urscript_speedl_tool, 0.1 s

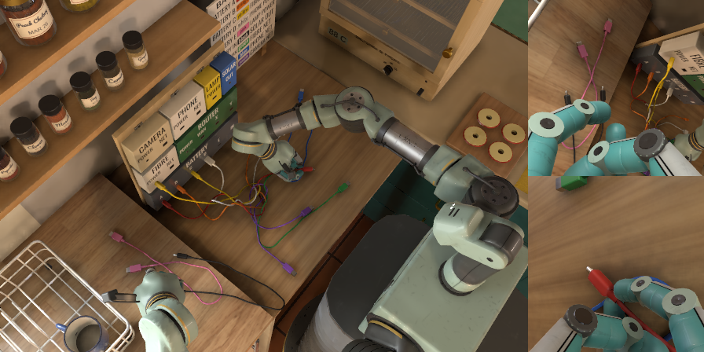R 136 1318 685, 63 78 3, -77 63 -4, 14, tips 0 29 102, 8 2 145, -8 3 145. L -198 1035 290, -28 77 58, -34 -64 69, 21, tips 0 -28 101, 12 -7 146, -11 -7 146. Base. Camera 1333, 2 89 45, 100 -2 0

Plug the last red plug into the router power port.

speedl(in_tool([-0.003, -0.041, -0.045, 0.01, -0.03, -0.03]), a=5) # right
rq_move(255) # right
set_thumb([0.000, 0.000, 0.000]) # right
set_index([0.000, 0.000, 0.000]) # right
set_middle([0.000, 0.000, 0.000]) # right
speedl(in_tool([0.000, 0.000, 0.000, 0.00, 0.00, 0.00]), a=5) # left
rq_move(218) # left
set_thumb([0.000, 0.000, 0.000]) # left
set_index([0.000, 0.000, 0.000]) # left
set_middle([0.000, 0.000, 0.000]) # left
set_base([0.000, 0.000, 0.00])
